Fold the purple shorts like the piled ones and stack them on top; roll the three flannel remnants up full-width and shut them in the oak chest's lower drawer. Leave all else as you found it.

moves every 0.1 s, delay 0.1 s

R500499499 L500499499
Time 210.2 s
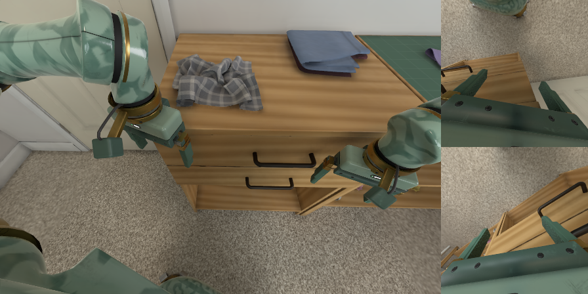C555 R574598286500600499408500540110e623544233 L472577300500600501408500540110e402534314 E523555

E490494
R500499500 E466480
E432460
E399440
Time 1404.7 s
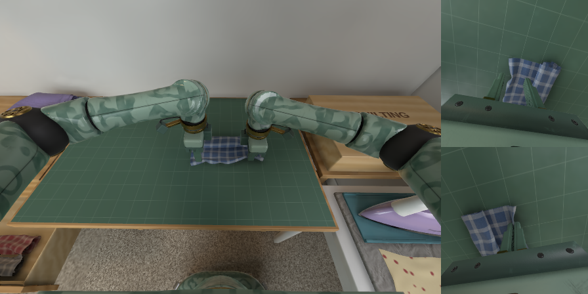C551 R528619331500600500499500400002e592561297 L485611331500600500501500600040e419554302 E500552

hold
L498505500
L495511501
L494514501
L495514501
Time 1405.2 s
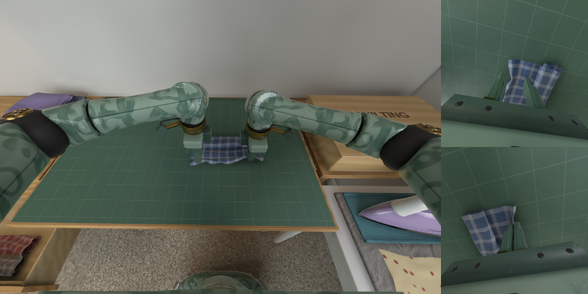C551 R528619331500600500499500400002e592561297 L484613331500600500501500600040e418556301 E500552

L497515500
L499516499
L500510499
hold
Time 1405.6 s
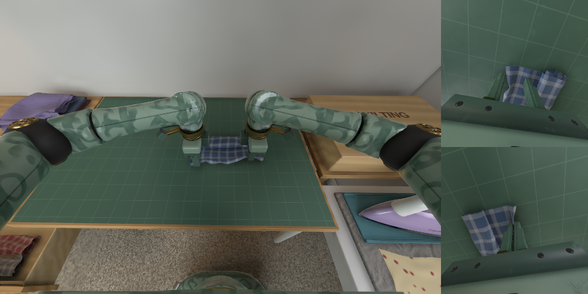C551 R528619331500600500499500400002e592561297 L482620331500600499500501600040e417560300 E500552

L500501499
hold
L500501499500500500490
L500501499500500500490
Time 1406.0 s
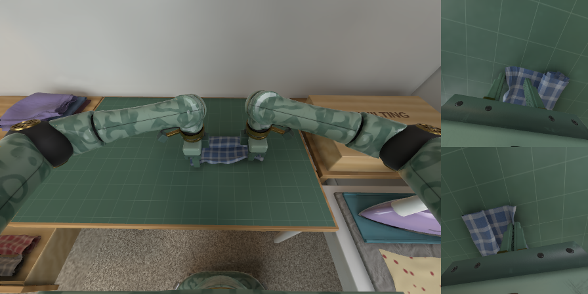C551 R528619331500600500499500400002e592561297 L482620331500600500500500600038e417560300 E500552

hold
L500501499500500500490
L500501499500500500490
hold
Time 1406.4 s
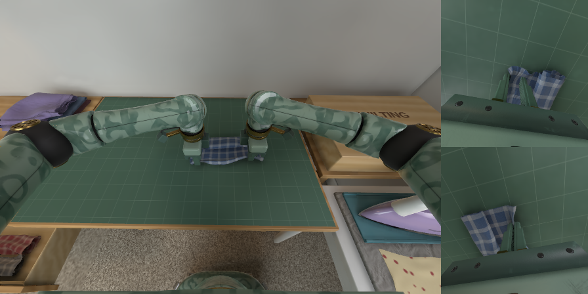C551 R528619331500600500499500400002e592561297 L482620331500600500500500600021e417560300 E500552

L500501499500500499503
L500501499500500499493
R500500500 L500501500499500500490
hold
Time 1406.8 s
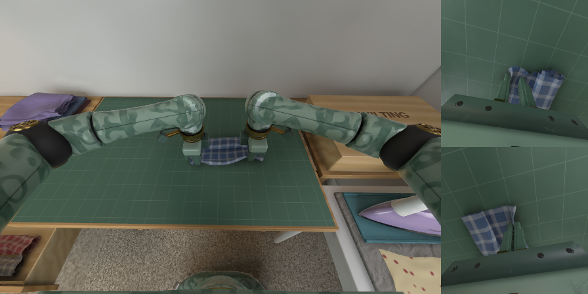C551 R528619331500600500499500400002e592561297 L482620331500600500500500600014e417561300 E500552

hold
L500501499500500500494
hold
L500501500500500500503
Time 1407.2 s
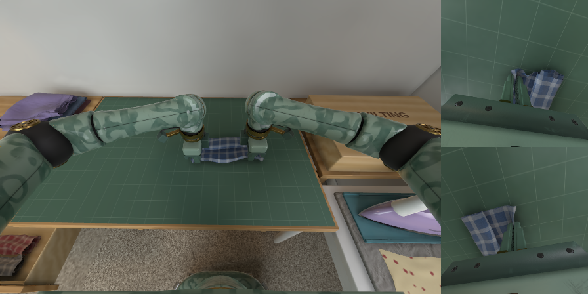C551 R528619331500600500499500400002e592561297 L482620331500600500500500600006e417560300 E500552

L500501500500500500495
hold
hold
hold
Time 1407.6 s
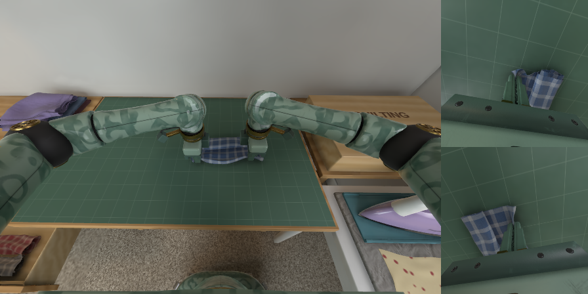C551 R528619331500600500499500400002e592561297 L482620331500600500500500600002e417560300 E500552

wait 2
R500497501 L500497501
R500495503499500500500 L500492503499500500500
R500493504 L500489504
R500493504499500500500 L500489503499500500500
hold
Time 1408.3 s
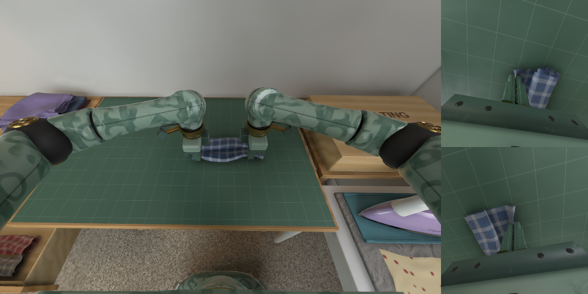C551 R528618332500600499499499400002e592560297 L482618332500600499500501600002e418559300 E500552

hold
hold
R500493506498500500500 L501494504498500500500
R500485513496500500500 L501488509496500500500
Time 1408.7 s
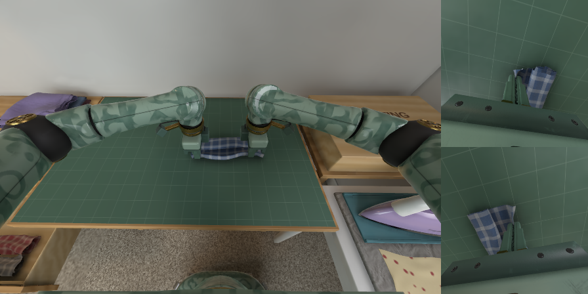C551 R528617333500600499499499400002e591559298 L482616333500600498500502600002e418558301 E500552

R500481517495500500500 L500485512495500500500
R500483516495500501500 L499487511495500500500
R500489516496500500500 L500491512496500500500
R500496516497500500500 L500495513497500500500
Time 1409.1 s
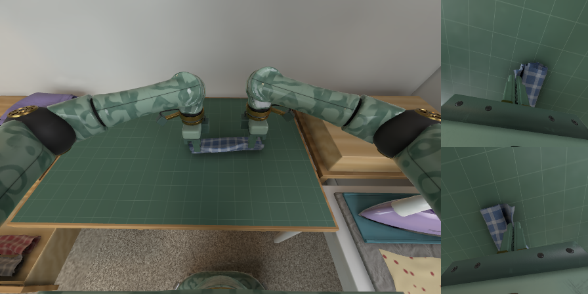C551 R528610339500600492499492400002e587554300 L483611337500600492501508600002e421554303 E500552

R500499517497500500500 L500497514497500500500
R500499517497500500500 L499498513497500500500
R500502515497500500500 L500501513497500500500
R500506514498500500500 L500504513498500500500
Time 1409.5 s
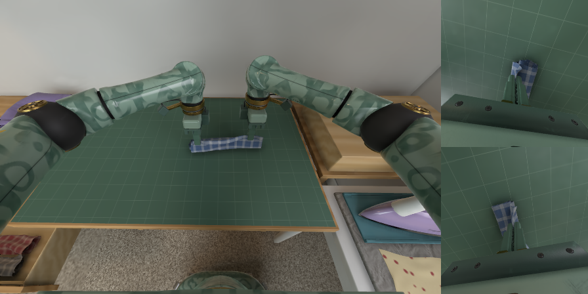C551 R528609346500599486499486401002e580553303 L483610342500599486501514599002e426553304 E500552

R500508513498500500500 L501505513498500500500
R500508512498500500500 L500505512
R500505507 L500503508499500500500
hold
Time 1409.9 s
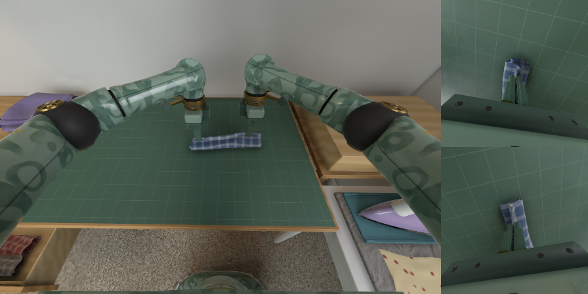C551 R528612352500598482499482402002e572554304 L483612348500599483501517599002e432554305 E500552

R501499500
hold
hold
hold
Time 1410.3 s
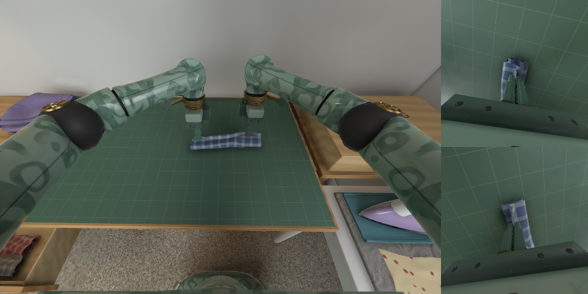C551 R528613353500598483499483402002e572554304 L483612349500598483501517598002e434554305 E500552

R500501501 L500501502
R500503502 L500503505
R500504503 L500504507
R500504503 L500503506
L500501503
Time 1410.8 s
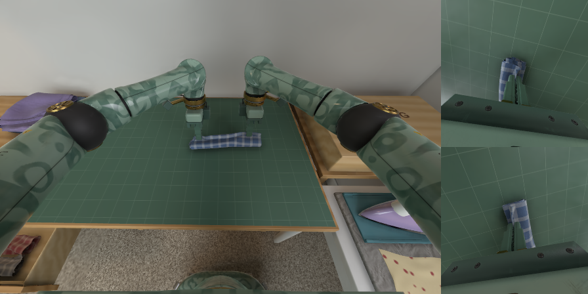C551 R528614354500598482499482402002e570555304 L483614351500598482501518598002e436554305 E500552

L500500501
R500499500
hold
hold
